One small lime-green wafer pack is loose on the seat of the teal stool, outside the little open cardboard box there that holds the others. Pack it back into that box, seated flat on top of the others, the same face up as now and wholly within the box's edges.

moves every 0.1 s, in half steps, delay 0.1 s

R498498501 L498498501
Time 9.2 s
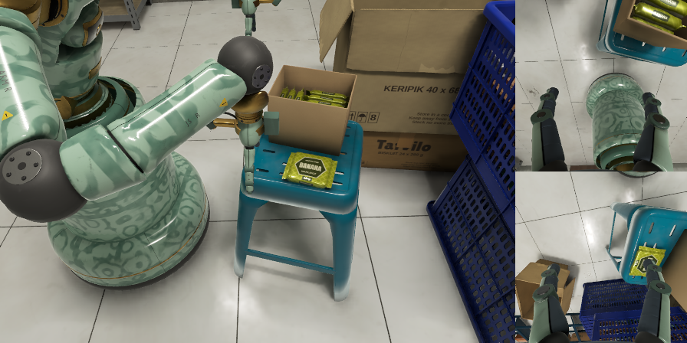C549 R495599340500600500509500600083t500451596i500549597e443567306 L493595433500600500491500400083t500550596i500451597e469558491

Rt500498499i500502499
Rt500491495i500509495
Rt500483489i500517489
Rt500480485i500521485
Rt500485488i500517487
hold
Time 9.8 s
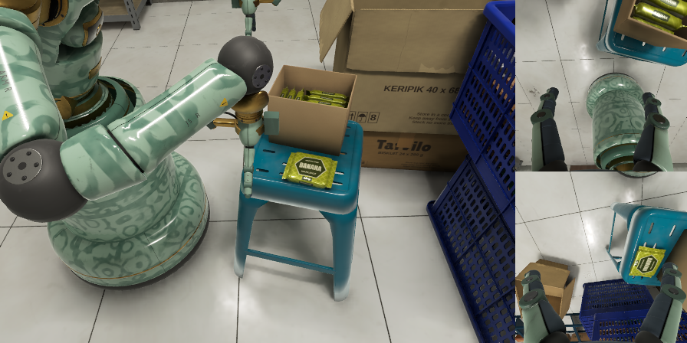C549 R495599340500600500509500600083t500430582i500570583e443567306 L493595433500600500491500400083t500550596i500451597e469558491

Rt500497497
hold
Ri500500499
R504502507499502498500t500511509i500489508
R513508516499506498500i500490508
R528518532501508497500t500510508i500492505
R542530546499510496500t500506504i500498500
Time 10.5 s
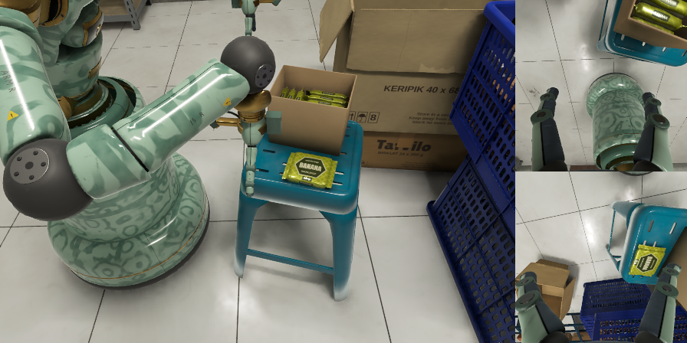C549 R498601343501600500512500599083t500436587i500562590e446569309 L493595433500600500491500400083t500550596i500451597e469558491

R550538558499512496500t500504503i500501498
R553542563499514496500t500508505i500511490
R554546560499514496500t500508505i500508494
R553550559498512494500t500518507i500492504
R548556555499510496500t500502501i500497501
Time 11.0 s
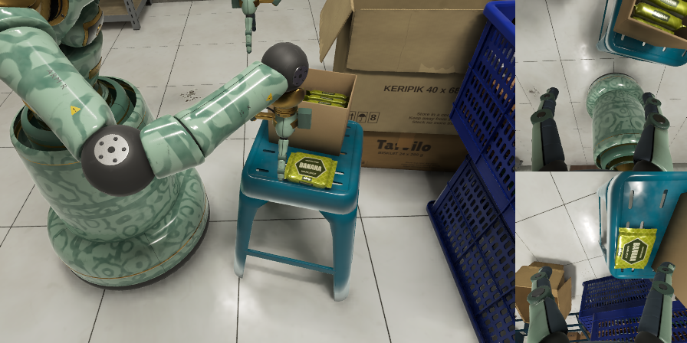C549 R513613358504600499524500597083t500447594i500565588e459576325 L493595433500600500491500400083t500550596i500451597e469558491

R543558548499510496500t500497499i500497501
R531550537i500494503
R518536524499502498500t500507502i500478508
R509520511t500499499i500494503
R502506503t500498499
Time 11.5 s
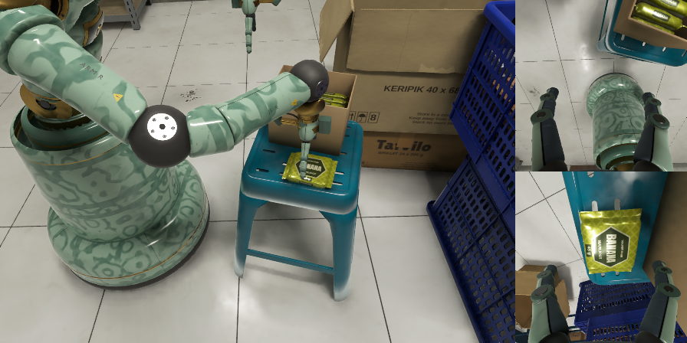C549 R522626369507600498530500595083t500452596i500548597e465580338 L493595433500600500491500400083t500550596i500451597e469558491

R498500501
hold
hold
Ri500501500
R499498498
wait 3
R497498499
R496496501
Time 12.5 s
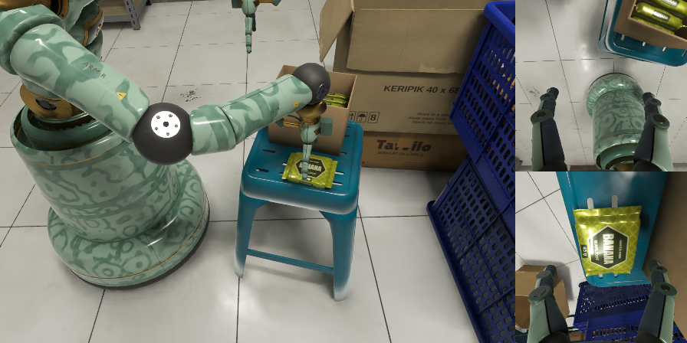C549 R522626369507600498530500595083t500447595i500553595e465580338 L493595433500600500491500400083t500550596i500451597e469558491

hold
hold
R497500499t500501501i500499501
R499510506501502502500i500498501
R499522513501504502500
R496536512501504502500
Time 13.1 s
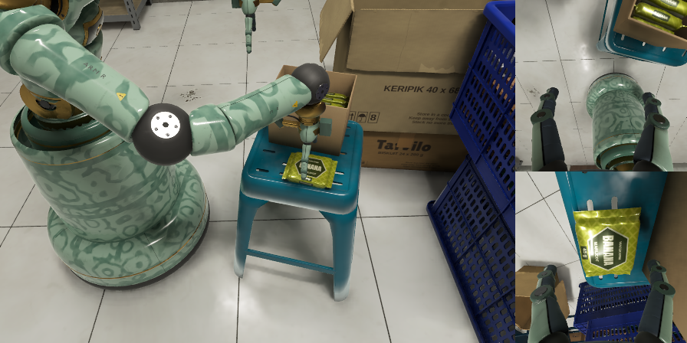C549 R522628370506600498531500595083t500448595i500552595e465581339 L493595433500600500491500400083t500550596i500451597e469558491

R497542509
R498534504
R498522501
R498510501500502500500
hold
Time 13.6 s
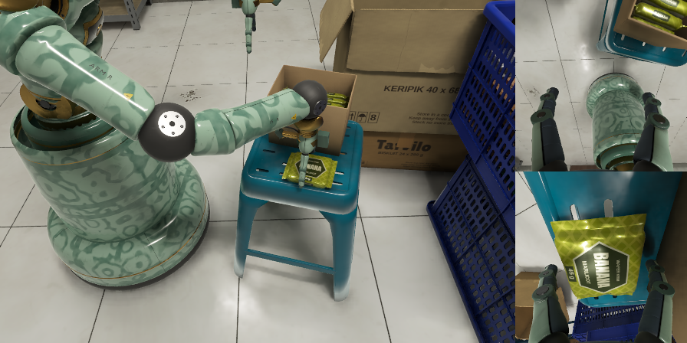C549 R522637372505600498532500595083t500448595i500551596e464583343 L493595433500600500491500400083t500550596i500451597e469558491

R497498499
R497498499
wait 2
R503500498
R508500497
hold
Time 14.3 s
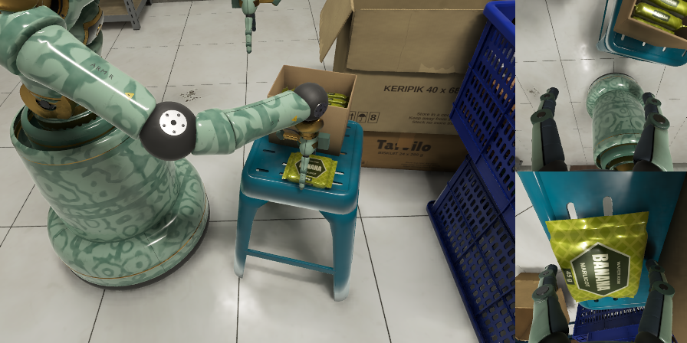C549 R523638371505600498533500594083t500448595i500551596e465583344 L493595433500600500491500400083t500550596i500451597e469558491

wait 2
Rt500510501i500489501
Rt500513501
Rt500510501i500494501
R499498498i500491502
Rt500504501i500488502
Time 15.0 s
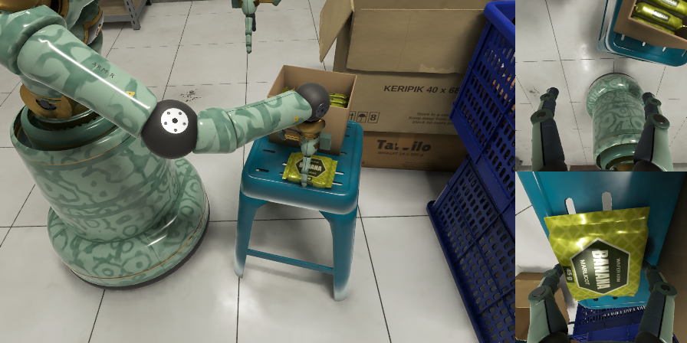C549 R523638371505600498533500594077t500457596i500545596e465583344 L493595433500600500491500400083t500550596i500451597e469558491

Rt500504502
R497490499t500505501i500489501
R497476499t500506501i500489501
R496454498
R498430497t500507501
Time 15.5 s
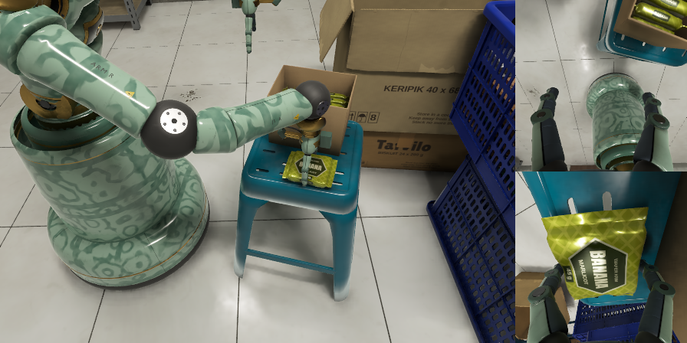C549 R523634371505600498533500594073t500456597i500541597e465582342 L493595433500600500491500400083t500550596i500451597e469558491

R498412497i500490501
R496400498
R497398499t500507501e516458485
R498398504i500489501
R500406522
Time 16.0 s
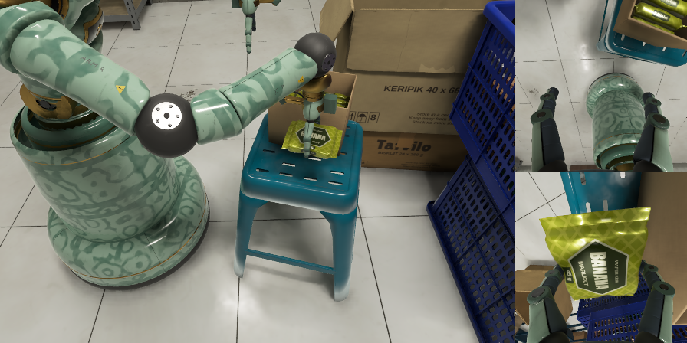C549 R523609371505600498533500594072t500457597i500540597e468572337 L493595433500600500491500400083t500550596i500451597e469558491

R501420549
R504446572e532460549
R506476589t500507501e530468564
R505498595e524486577
R505512592e517496580
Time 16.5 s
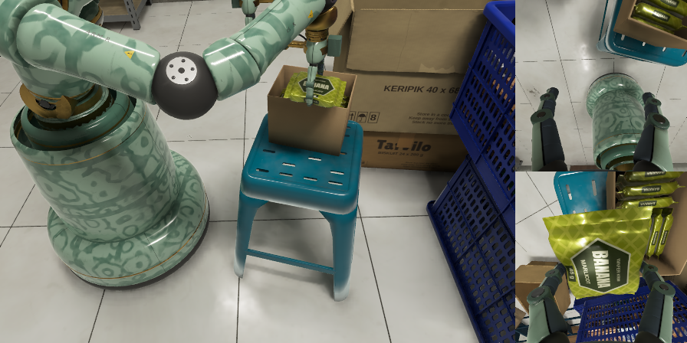C549 R524595389505600498533500594072t500458597i500540597e476564351 L493595433500600500491500400083t500550596i500451597e469558491

R503520574e510498570
R502522547
R499516524
R498508508
hold
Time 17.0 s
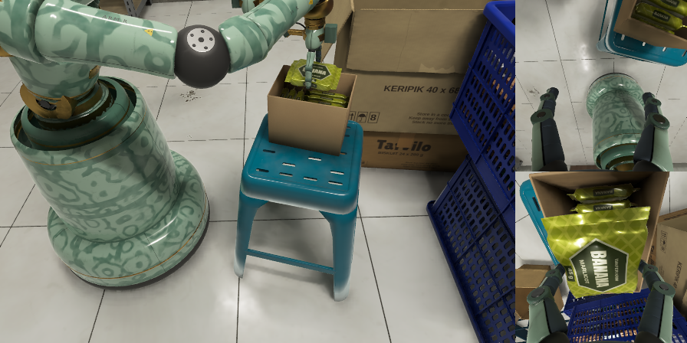C549 R525600403505600498533500594071t500458597i500540597e477564362 L493595433500600500491500400083t500550596i500451597e469558491

hold
hold
R497510499
R497524499
R499540498
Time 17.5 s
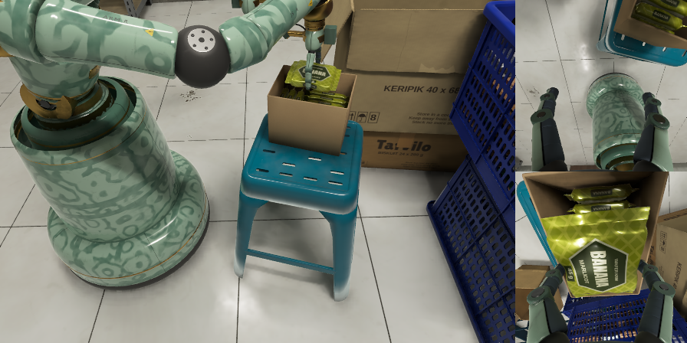C549 R525602404505600498533500594071t500458597i500540597e476566362 L493595433500600500491500400083t500550596i500451597e469558491

R498550497
R496548498
R497538499
R499528498
R499518498
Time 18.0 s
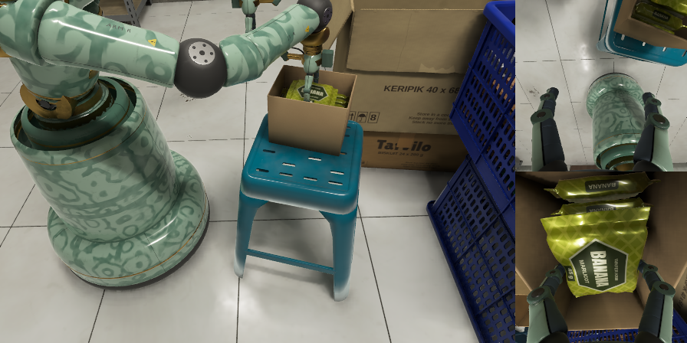C549 R525614403505600498533500594071t500458597i500540597e475571363 L493595433500600500491500400083t500550596i500451597e469558491

R497508499
hold
hold
hold
Rt500503501i500494501
Rt500497501i500503501
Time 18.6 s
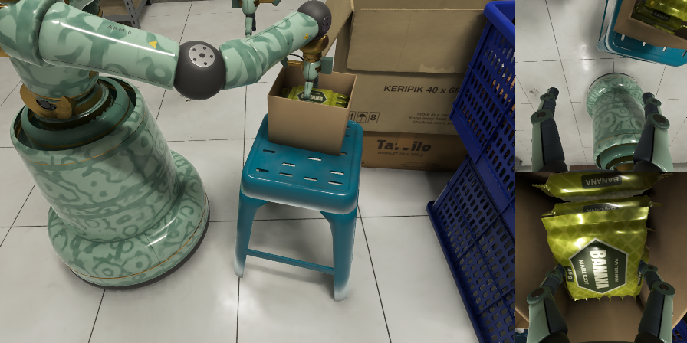C549 R525616404505600498533500594072t500457597i500540597e474571364 L493595433500600500491500400083t500550596i500451597e469558491

Rt500493500i500509500
Rt500494499i500509499
Ri500506499
Ri500502500
R498484497
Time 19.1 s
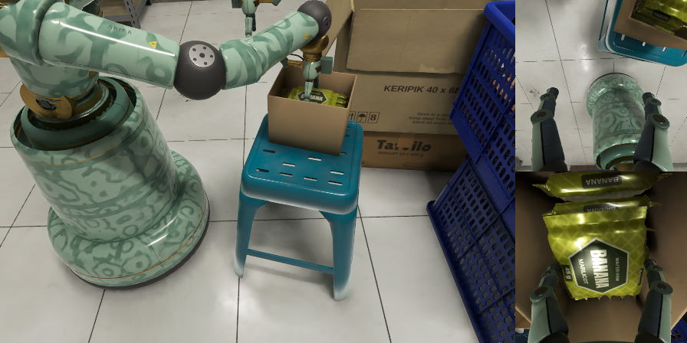C549 R525616404505600498533500594083t500450596i500550596e474571364 L493595433500600500491500400083t500550596i500451597e469558491

R498468497
R497446499
R497426499
R495412496
R487408492
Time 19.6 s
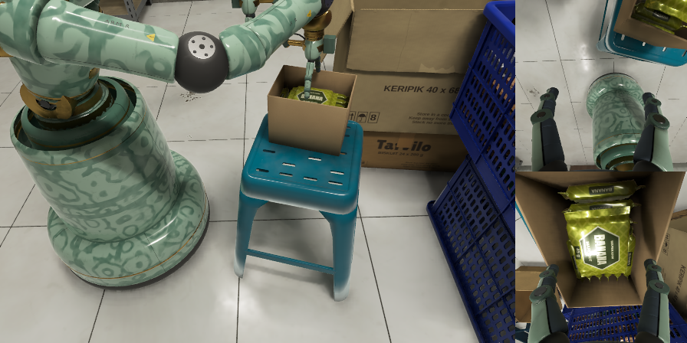C549 R525600403505600498533500594083t500450596i500550597e477565361 L493595433500600500491500400083t500550596i500451597e469558491

R472418483e508468468
R459434477e504468452
R459456477e501474454
R468476480e497484466
R482490490e498490482
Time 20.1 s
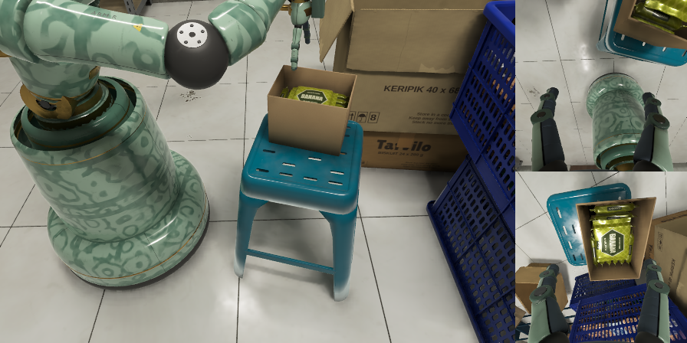C549 R517585398505600498533500594083t500450596i500550597e477558350 L493595433500600500491500400083t500550596i500451597e469558491

R493496497
hold
hold
hold
hold
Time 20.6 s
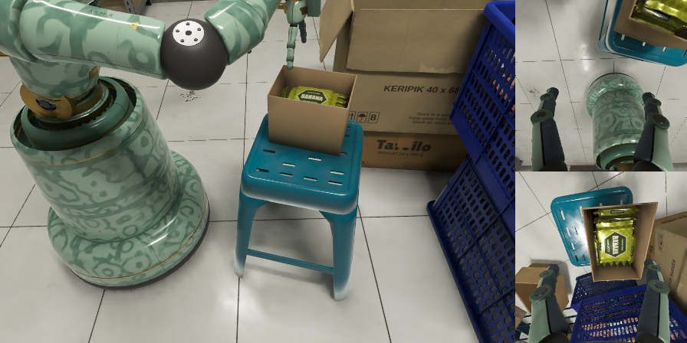C549 R516584398505600498533500594083t500450596i500550597e477557350 L493595433500600500491500400083t500550596i500451597e469558491

hold
hold
hold
hold
hold
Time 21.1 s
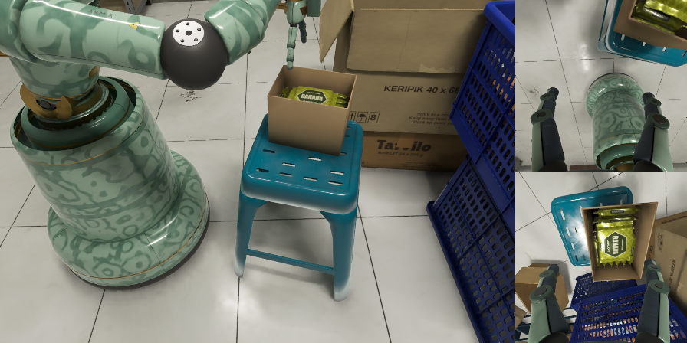C549 R516584398505600498533500594083t500450596i500550597e477557350 L493595433500600500491500400083t500550596i500451597e469558491

done
